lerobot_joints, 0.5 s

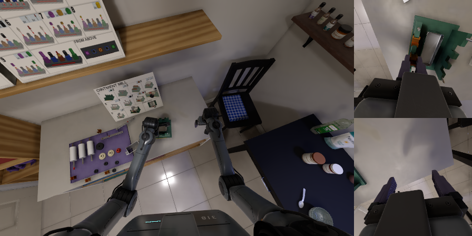R joints 6 -1 -5 86 0 -92 5, 468 -208 117, 0 0 -100, 0 -100 0, 94. L joints 2 0 -19 91 6 -94 104, 427 126 120, 0 0 -100, 100 1 0, 18. Torso joints 633. Base. Camera 216 -3 940, 36 -2 -93, -6 -100 0
{"right_j1.pos": 6.2, "right_j2.pos": -0.5, "right_j3.pos": -5.0, "right_j4.pos": 86.1, "right_j5.pos": -0.3, "right_j6.pos": -92.3, "right_j7.pos": 5.3, "right_grip.pos": 100, "left_j1.pos": 2.3, "left_j2.pos": -0.3, "left_j3.pos": -18.7, "left_j4.pos": 91.1, "left_j5.pos": 5.8, "left_j6.pos": -93.6, "left_j7.pos": 103.6, "left_grip.pos": 19, "t1.pos": 632.8, "forward.pos": 0.0, "left.pos": 0.0, "turn_left.pos": 0.0}

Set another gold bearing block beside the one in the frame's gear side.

{"right_j1.pos": 6.3, "right_j2.pos": -0.6, "right_j3.pos": -5.0, "right_j4.pos": 86.1, "right_j5.pos": -0.3, "right_j6.pos": -92.3, "right_j7.pos": 5.3, "right_grip.pos": 100, "left_j1.pos": 2.0, "left_j2.pos": -0.4, "left_j3.pos": -18.6, "left_j4.pos": 89.9, "left_j5.pos": 5.8, "left_j6.pos": -92.2, "left_j7.pos": 103.3, "left_grip.pos": 0, "t1.pos": 632.8, "forward.pos": 0.0, "left.pos": 0.1, "turn_left.pos": 0.0}
